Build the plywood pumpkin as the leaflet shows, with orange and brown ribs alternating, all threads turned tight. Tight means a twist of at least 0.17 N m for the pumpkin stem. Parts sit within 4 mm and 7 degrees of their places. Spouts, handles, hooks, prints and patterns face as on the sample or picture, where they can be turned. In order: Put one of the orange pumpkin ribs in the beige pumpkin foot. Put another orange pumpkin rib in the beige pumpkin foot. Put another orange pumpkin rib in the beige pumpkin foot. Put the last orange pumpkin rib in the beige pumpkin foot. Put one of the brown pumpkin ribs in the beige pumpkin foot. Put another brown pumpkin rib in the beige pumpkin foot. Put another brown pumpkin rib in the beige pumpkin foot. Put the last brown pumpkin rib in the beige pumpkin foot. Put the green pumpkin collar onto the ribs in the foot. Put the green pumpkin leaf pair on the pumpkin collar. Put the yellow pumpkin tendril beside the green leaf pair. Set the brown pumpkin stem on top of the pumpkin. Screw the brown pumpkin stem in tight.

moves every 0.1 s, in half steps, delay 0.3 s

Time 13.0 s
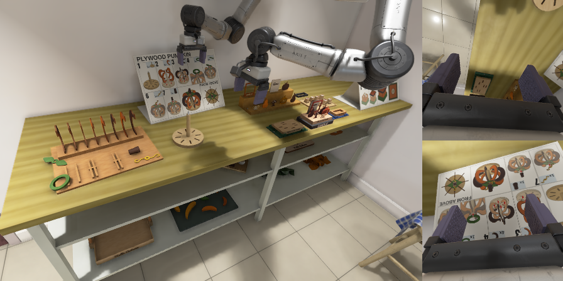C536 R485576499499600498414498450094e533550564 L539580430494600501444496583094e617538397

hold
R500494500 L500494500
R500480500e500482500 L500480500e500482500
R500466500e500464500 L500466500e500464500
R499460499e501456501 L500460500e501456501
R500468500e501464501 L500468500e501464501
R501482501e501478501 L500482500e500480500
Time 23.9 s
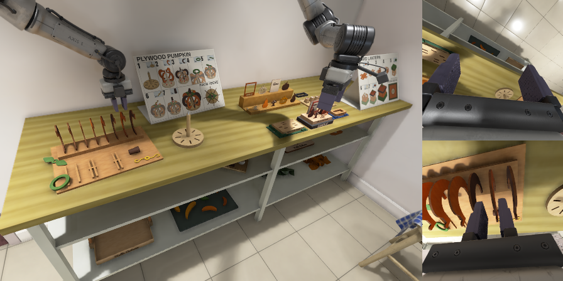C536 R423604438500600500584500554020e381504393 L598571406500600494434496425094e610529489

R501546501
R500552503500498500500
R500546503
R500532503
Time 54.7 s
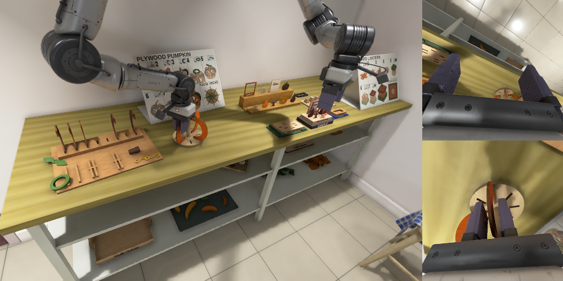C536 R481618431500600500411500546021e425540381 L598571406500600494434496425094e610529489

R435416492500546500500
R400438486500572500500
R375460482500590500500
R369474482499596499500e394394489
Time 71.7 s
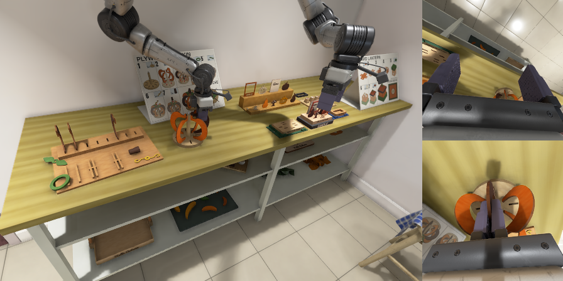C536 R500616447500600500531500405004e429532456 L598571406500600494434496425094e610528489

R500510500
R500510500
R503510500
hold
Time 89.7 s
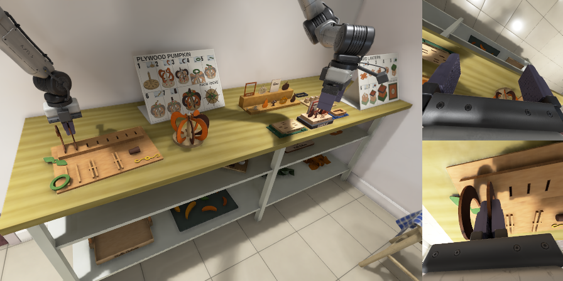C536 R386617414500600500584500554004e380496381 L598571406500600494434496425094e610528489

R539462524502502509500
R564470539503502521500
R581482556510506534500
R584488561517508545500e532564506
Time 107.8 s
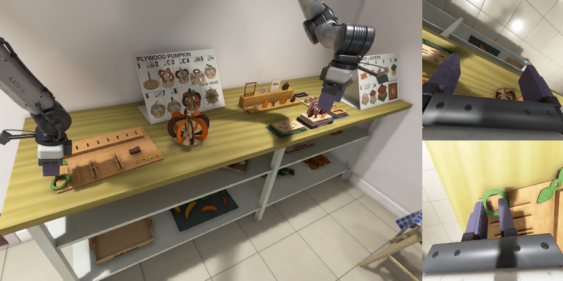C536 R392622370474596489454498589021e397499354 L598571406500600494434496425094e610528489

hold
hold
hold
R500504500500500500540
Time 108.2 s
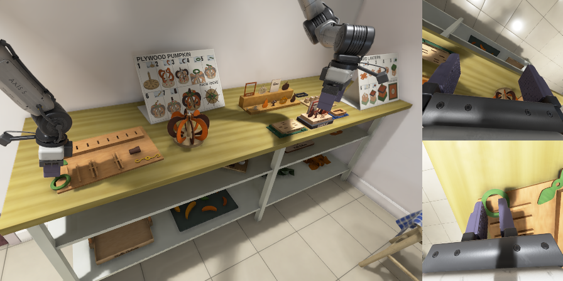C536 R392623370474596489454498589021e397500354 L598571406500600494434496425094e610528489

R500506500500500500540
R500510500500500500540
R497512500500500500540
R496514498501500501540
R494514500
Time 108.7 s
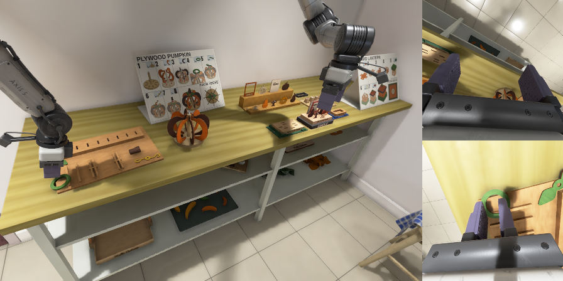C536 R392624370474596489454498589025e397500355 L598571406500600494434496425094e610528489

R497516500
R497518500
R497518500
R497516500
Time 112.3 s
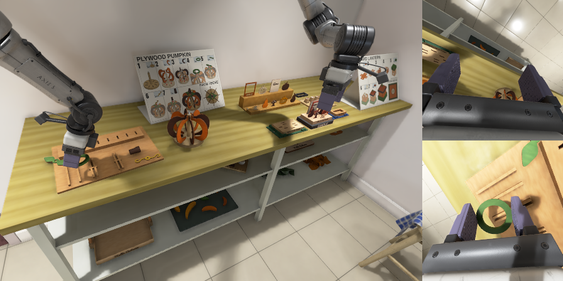C536 R407617382463592487488509599055e397504357 L598571406500600494434496425094e610528489

R595466573481590479500
R591472572490590471500
R586476570497588467500
R586478567503588468500
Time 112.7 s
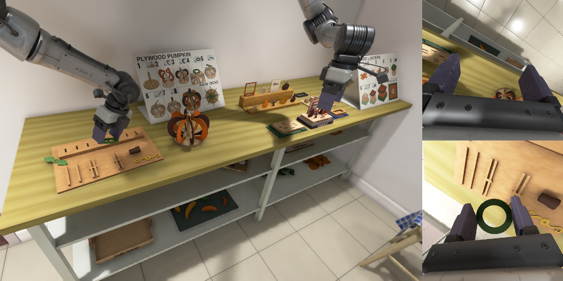C536 R424608396459590486541532585055e398512365 L598571406500600494434496425094e610528489

R589482567511590471500e491514541
R589484567518588472500e494516544
R591486569526586476500e494516546
R589488570535584479500
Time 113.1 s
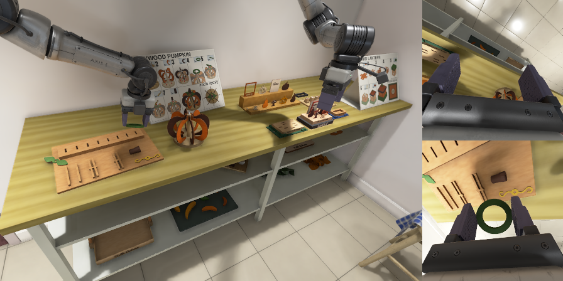C536 R446601413478597506593519531055e396515374 L598571406500600494434496425094e610528489

R593488569538584479500
R595488568532582479500
R592490567519568482500
R585494563508552488500e515530617
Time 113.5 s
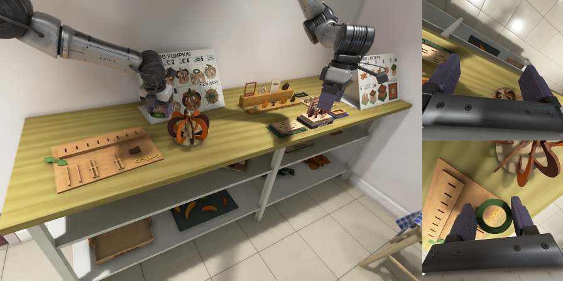C536 R463599426503596527597503476055e395519384 L598571406500600494434496425094e610528489

R565508546502530493500
R539522527500512497500
R517524509
R506518503
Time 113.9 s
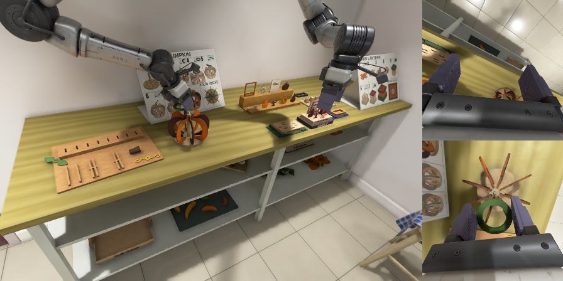C536 R485596442536587534568500427055e396525406 L598571406500600494434496425094e610528489

R500512500
R497510500
hold
R500502500
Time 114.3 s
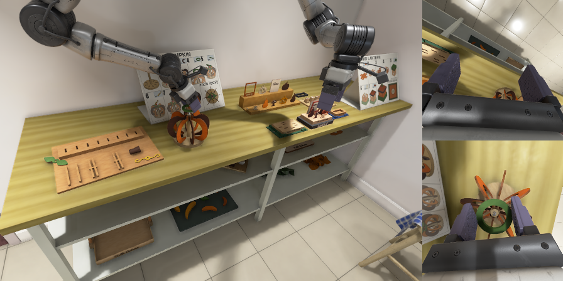C536 R490601445539587532564500423055e400528413 L598571406500600494434496425094e610528489

hold
hold
hold
R500502500
R500506500501500501500
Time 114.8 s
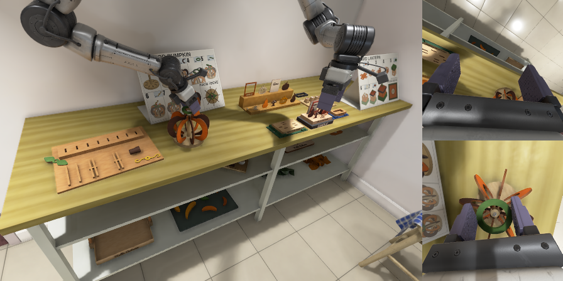C536 R490602445538587532564500423055e400529413 L598571406500600494434496425094e610528489

R501514499
R501522499
R500522500
R499516501
R499512501
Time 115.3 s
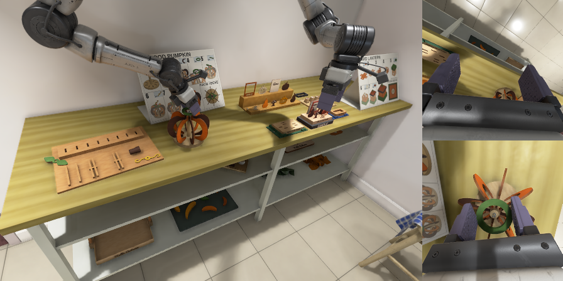C536 R490603445538587532564500423055e401529412 L598571406500600494434496425094e610528489

R500510500
R500510500
R500508500
hold
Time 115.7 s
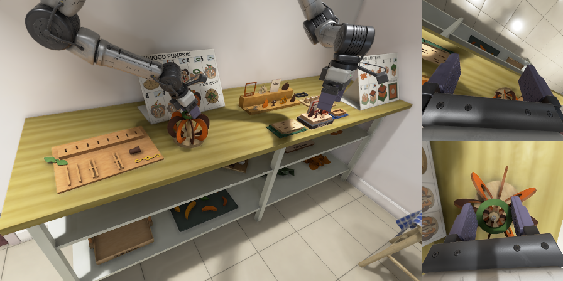C536 R490608445538587532564500423055e402530412 L598571406500600494434496425094e610528489

hold
hold
R500500500500500500511
hold
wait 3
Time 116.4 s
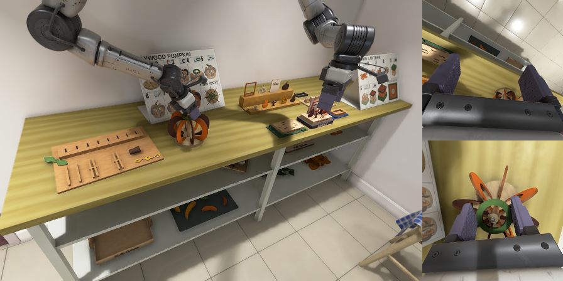C536 R490609445538587532564500423055e403531413 L598571406500600494434496425094e610528489

hold
R494490497
R487470495
R462464486500492503500e470474462
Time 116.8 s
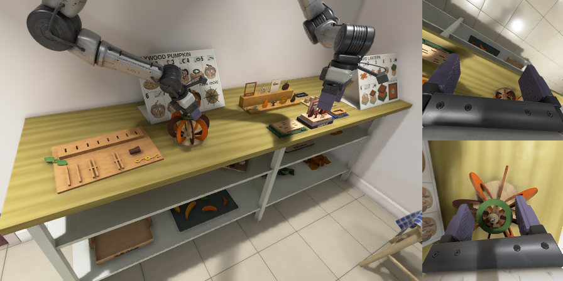C536 R490609445538587532564500423066e403531413 L598571406500600494434496425094e610528489

R427472474500476506500
R398486461498452513500
R380494458494428520500
R379496457488414525500
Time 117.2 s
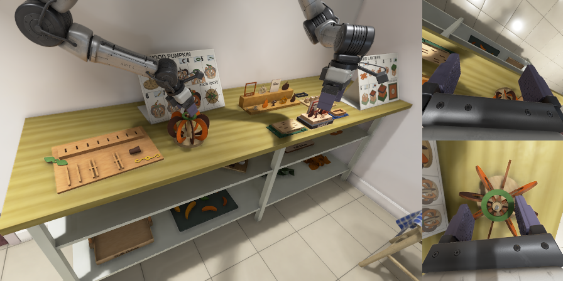C536 R485603444535587534568501426066e399528409 L598571406500600494434496425094e610528489

R380498456483408529500
R382500454485406528500e511484433
R379502451493406525500e511482438
R376506448501404521500e505476446
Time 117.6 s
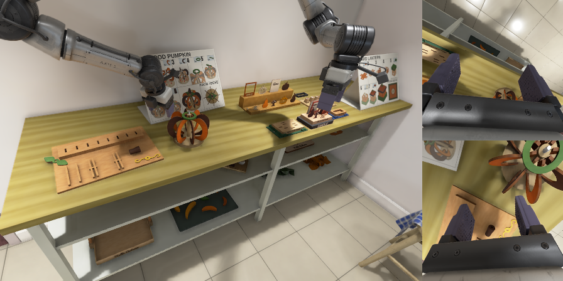C536 R459602434501593538595510471066e395520387 L598571406500600494434496425094e610528489

R373510448504404516500e498472456
R373514448508408509500e492466461
R373518445513410505500e489462464
R375524447520414501500e491462467
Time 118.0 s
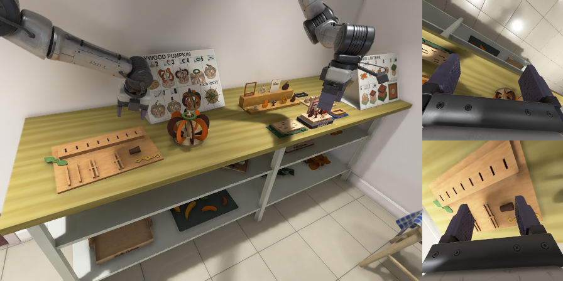C536 R433602424465591521589526537066e396515374 L598571406500600494434496425094e610528489

R377528450528420501500
R379532451532424503500
R379534448532424506500
R382534451525430507500
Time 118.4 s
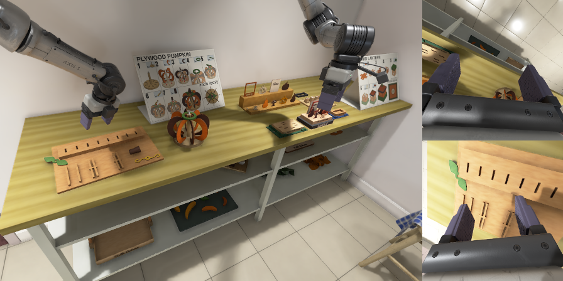C536 R410606414455589505553522582066e394508366 L598571406500600494434496425094e610528489

R391532453513442505500
R411534462504462502500
R443538476501482501500
R471534489500494500500
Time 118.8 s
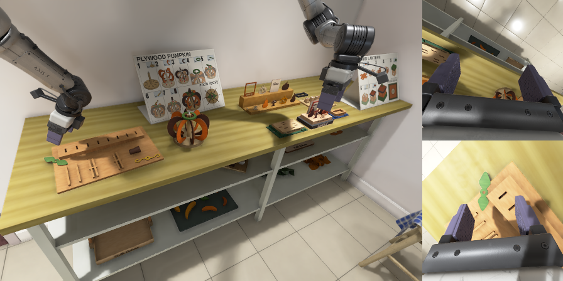C536 R384613403451587498500502600066e393504362 L598571406500600494434496425094e610528489

R492526497
R497516500
R503510500
R503506500
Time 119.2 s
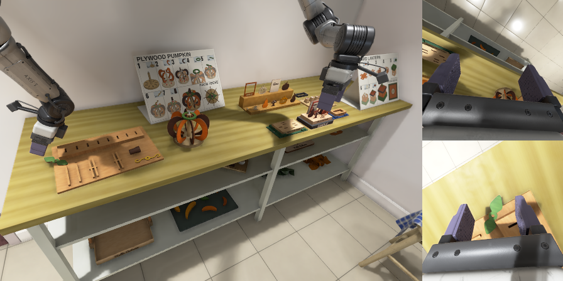C536 R369621397451587491481500598066e394507366 L598571406500600494434496425094e610528489

R500504500
hold
hold
hold
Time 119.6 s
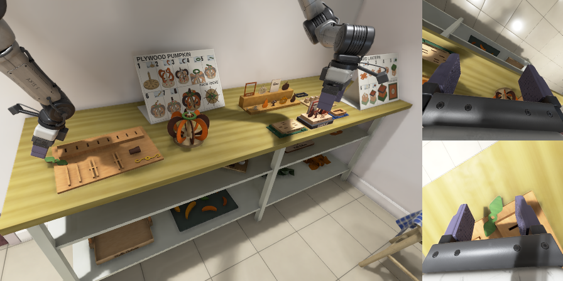C536 R370623397451587491482500598066e394509367 L598571406500600494434496425094e610528489

R499504499500500500495
R496510498
R496514498
R494516500500500500495
R493520498499498501495
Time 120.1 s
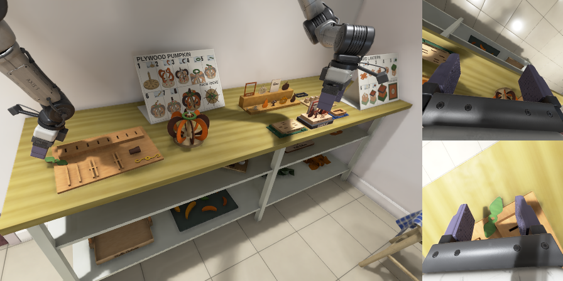C536 R369624397451587491482500598066e395509367 L598571406500600494434496425094e610528489

R493522498499498501495e512520508
R493522498500500500495
R494522497500500500495
R496520498501500501495
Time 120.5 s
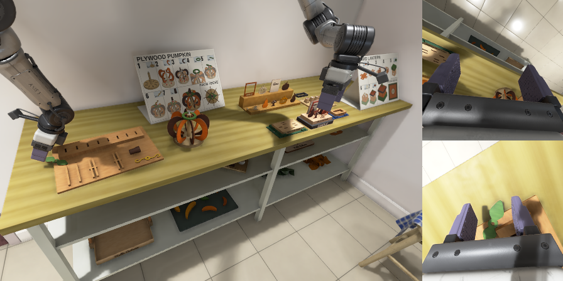C536 R368628396451586490481500598053e396512369 L598571406500600494434496425094e610528489

R500518500500500500495
R501512499500500500495
R500508500500500500494
R500504500
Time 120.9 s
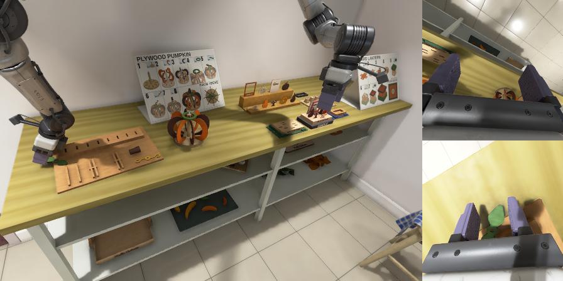C536 R367633396451586491481500598043e398516371 L598571406500600494434496425094e610528489

hold
hold
R501502499500500500497
hold
R500502497497500500497
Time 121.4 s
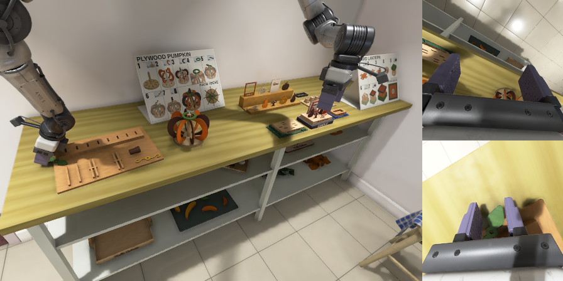C536 R367634396451586491481500598037e399518372 L598571406500600494434496425094e610528489

hold
R500502497500500500497
R500502497500500500500
R500502497497500500497
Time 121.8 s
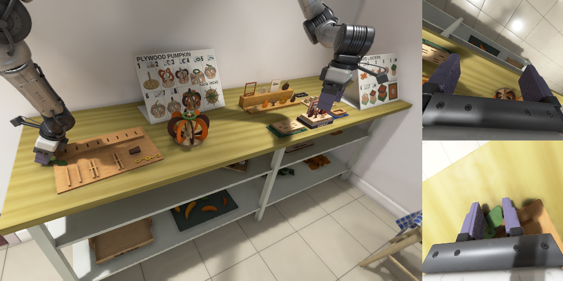C536 R367634396451586491481500598031e399518372 L598571406500600494434496425094e610528489

hold
R500502497500500500497
R500504497500500500500
hold
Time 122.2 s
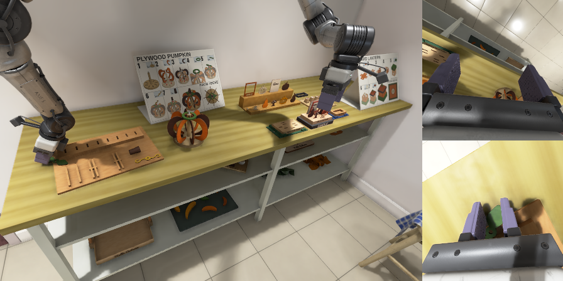C536 R367634396451586491481500598026e399518372 L598571406500600494434496425094e610528489

R501502499
hold
hold
R502478496
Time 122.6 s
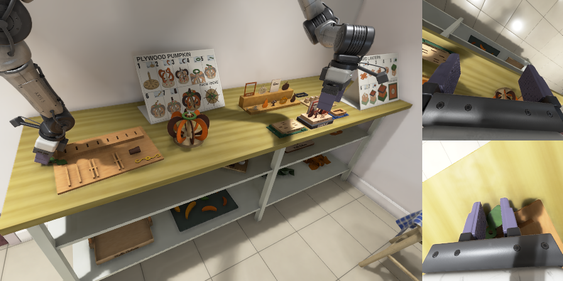C536 R367634396451587491481500598026e399518372 L598571406500600494434496425094e610528489

R502452493
R514430498500502500500
R538424509500508500500
R575434529499520499500
R602450542494532497500
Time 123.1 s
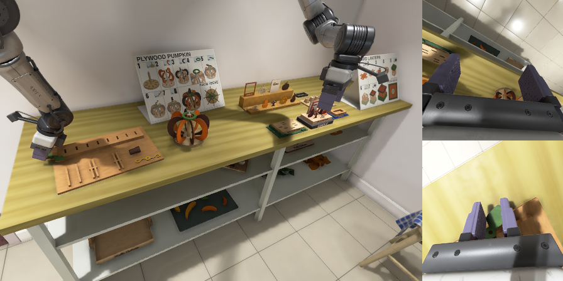C536 R367627395451586491481500598026e397514369 L598571406500600494434496425094e610528489

R617464553490542495500e506500492
R621472557486548494500e511516503
R622478559483552494500e511528515
R621480560485554495500e512534522
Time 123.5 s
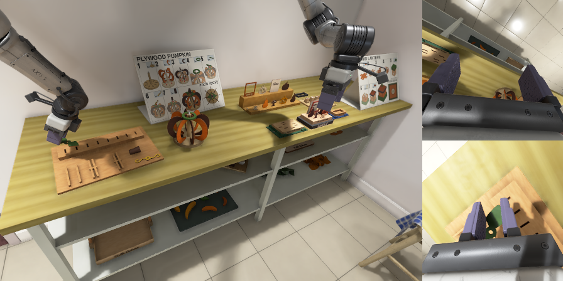C536 R384614402451587497498503600026e393504363 L598571406500600494434496425094e610528489

R621480560490554495500
R622480559496556496500
R621482560502562496500
R622482562506564492500
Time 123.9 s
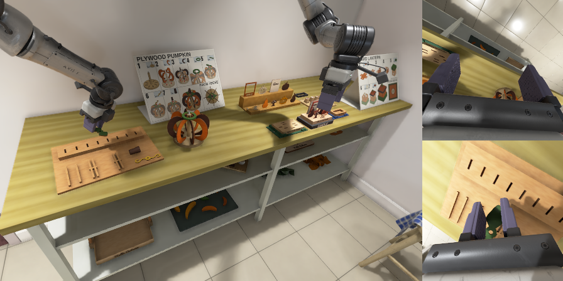C536 R407610413454589504532512594026e396509365 L598571406500600494434496425094e610528489

R625480562508568482500e512530527
R626480560510572475500
R626480557514572476500
R628478559516570482500
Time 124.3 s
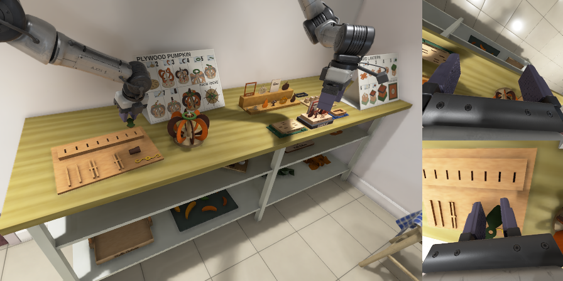C536 R437605427467591525574509566026e399517371 L598571406500600494434496425094e610528489

R628478559516564494500
R622480559515554505500e540556567
R612482554512538510500e555562563
R600486546509522510500e564558558
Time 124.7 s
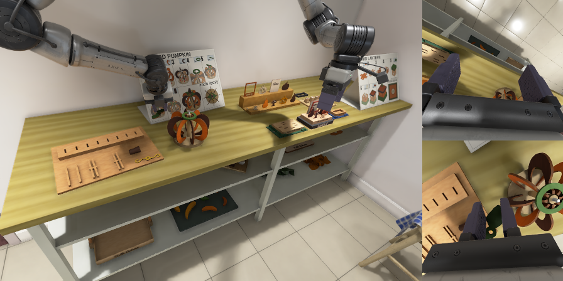C536 R464600440498590544598492519026e400523380 L598571406500600494434496425094e610528489

R572500534507510507500
R544516522
R518522508
R504518502
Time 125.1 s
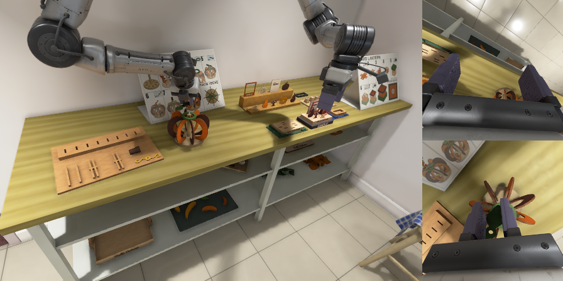C536 R487597451504586551600499494026e411536394 L598571406500600494434496425094e610528489

R500514500
R500510500
hold
R499502499
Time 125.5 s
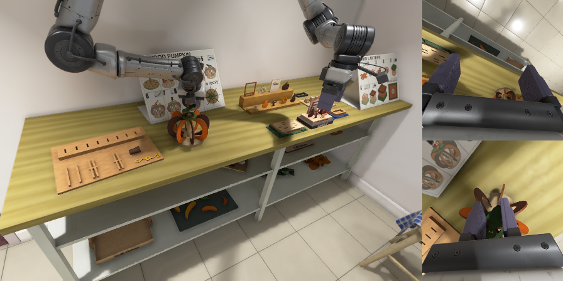C536 R491601453504586551600500494026e417539398 L598571406500600494434496425094e610528489

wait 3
R500502500
R500504500501500501500
R500504500
R500504500
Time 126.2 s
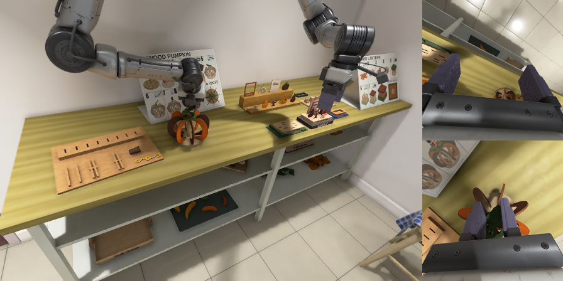C536 R491602453504586551600499494026e417540398 L598571406500600494434496425094e610528489

R500506500
R501508501
R501510501
R500512500
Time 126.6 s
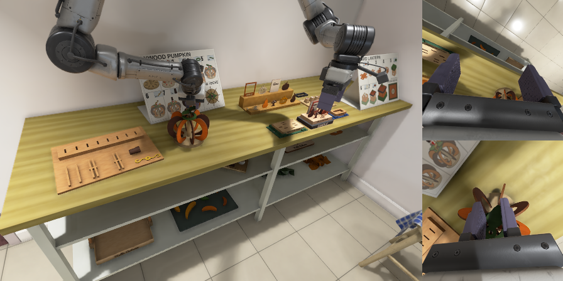C536 R491603453503585552600500494026e417540398 L598571406500600494434496425094e610528489

R499512499
R500508500
hold
hold
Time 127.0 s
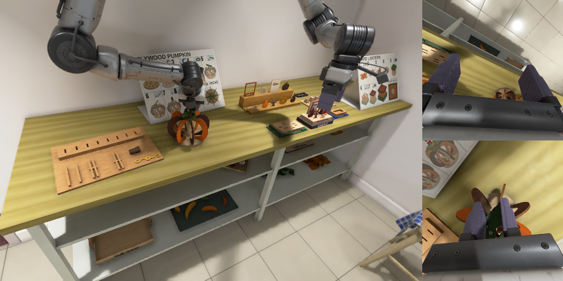C536 R491605453503585552600500494026e418540398 L598571406500600494434496425094e610528489

hold
R500500500500500500510
hold
hold
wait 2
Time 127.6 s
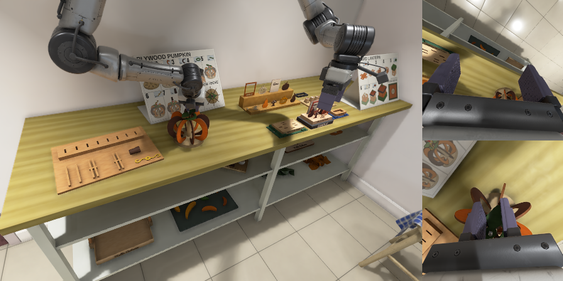C536 R491606453503585552600500494026e418540398 L598571406500600494434496425094e610528489

hold
R497490497
R495474494
R482466478499490499500
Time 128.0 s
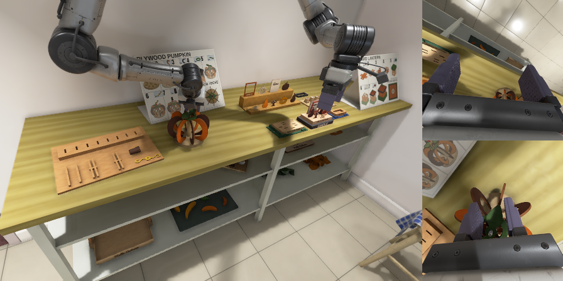C536 R491606453503585552600500494036e418540398 L598571406500600494434496425094e610528489

R464472455495472494500
R446484433491452484500e482470416
R435496421487434474500e480460402
R435508418481422471500e484458409
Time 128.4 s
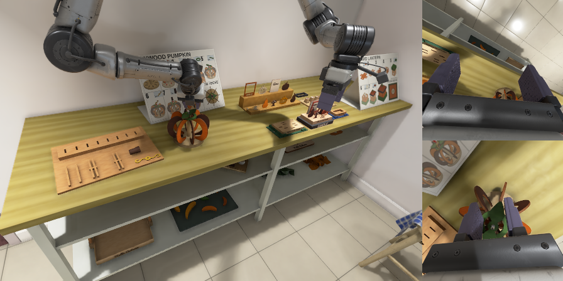C536 R489601451502586552600500496036e416539396 L598571406500600494434496425094e610528489

R438518421477418475500e493464425
R442526425478416488500
R445532431483414505500
R447536437489414518500
